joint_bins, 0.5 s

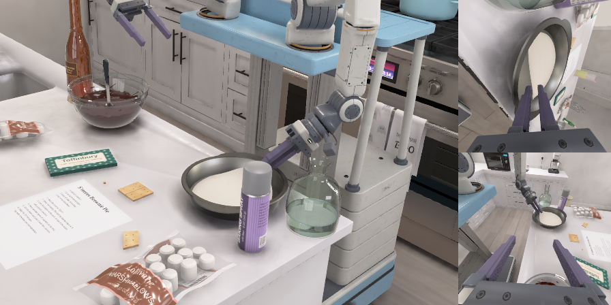R joints 14 28 121 58 73 32, 618 -65 264, -8 85 -52, 100 8 -3, 80. L joints 56 57 126 96 51 103, 618 349 52, 67 -40 -63, 67 -5 74, 13. Torso joints 865. Camera 1555 1169 738, -63 -63 -46, -72 69 5

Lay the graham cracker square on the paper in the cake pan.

116 140 120 139 118 129 255 143 114 135 108 127 137 40 128
